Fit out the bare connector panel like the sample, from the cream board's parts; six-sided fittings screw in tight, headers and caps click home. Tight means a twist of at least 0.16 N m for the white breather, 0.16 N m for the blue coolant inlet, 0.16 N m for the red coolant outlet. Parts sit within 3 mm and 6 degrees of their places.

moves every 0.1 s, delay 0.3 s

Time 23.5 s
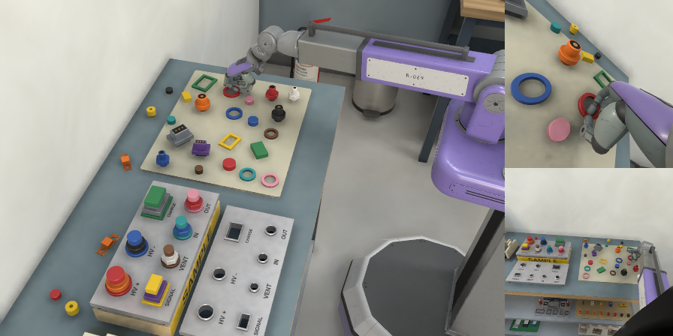C546 R491769593507600498404508527000t518538604i519555603m507534581r492530574l483531565e537713578

R500480494
R500474486
R500473473500499500500
R499473461499498500500
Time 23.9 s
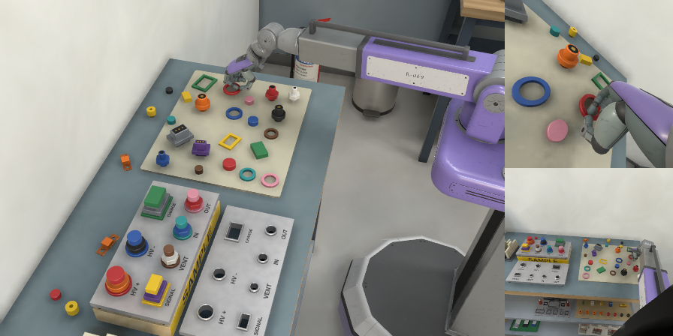C546 R491765593507600498404508527000t518538604i519555603m507534579r492529571l483531564e537711578

R499477454499498500500
R499480451500498500500
R499484450500497500500
R498486449
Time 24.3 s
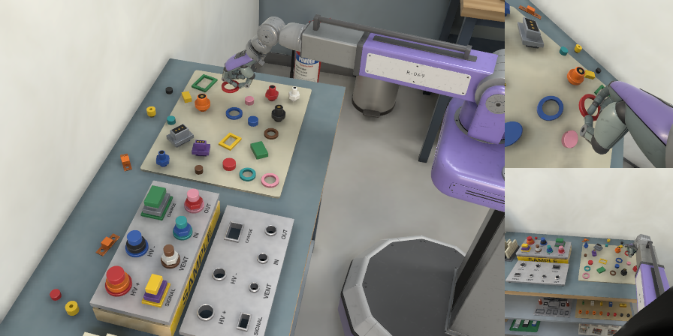C546 R490754580507600498404508526000t518538604i519555603m507534579r492529571l483531564e537702570

R498487449499498500500i501497498m500500499r500500498l501500500
R498488448499498500500t501502499i501496498
R499489448499497500500m500500498r500500497l501500499
R499491449500497500500t500503498
